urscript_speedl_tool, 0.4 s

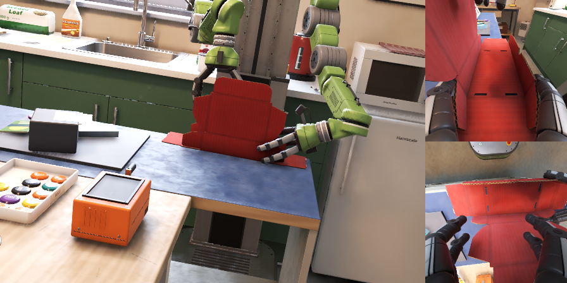R 61 314 1421, 4 98 -18, 98 -7 -18, 103, tips 19 -59 147, 18 59 147, -18 60 147, -18 -59 147. L 216 425 1405, -87 45 17, 19 -1 98, 126, tips 18 72 148, 18 -71 147, -18 -67 147, -18 68 146. Base. Camera 452, 4 29 96, 99 -14 0

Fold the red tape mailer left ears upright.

speedl(in_tool([0.002, 0.001, 0.000, 0.00, 0.00, 0.00]), a=5) # right
rq_move(46) # right
set_thumb([0.000, 0.000, 0.000]) # right
set_index([0.000, 0.000, 0.000]) # right
set_middle([0.000, 0.000, 0.000]) # right
set_ring([0.000, 0.000, 0.000]) # right
speedl(in_tool([-0.001, 0.000, -0.001, 0.00, 0.00, 0.00]), a=5) # left
rq_move(2) # left
set_thumb([0.000, 0.000, 0.000]) # left
set_index([0.000, 0.000, 0.000]) # left
set_middle([0.000, 0.000, 0.000]) # left
set_ring([0.000, 0.000, 0.000]) # left
set_base([0.000, 0.000, 0.000])
